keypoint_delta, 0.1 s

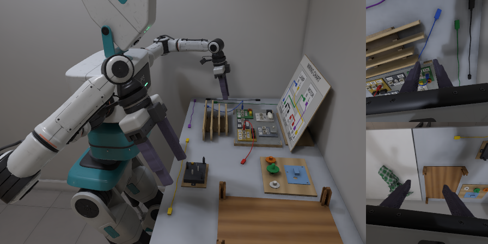R -42 422 567, 41 90 -13, 31 0 95, 89. L 192 602 1397, 19 98 -5, 27 0 96, 36. Base. Camera 699, -2 47 88, 100 5 0

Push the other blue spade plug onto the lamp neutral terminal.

R500500500 L507496508470503514462504506 B500500500
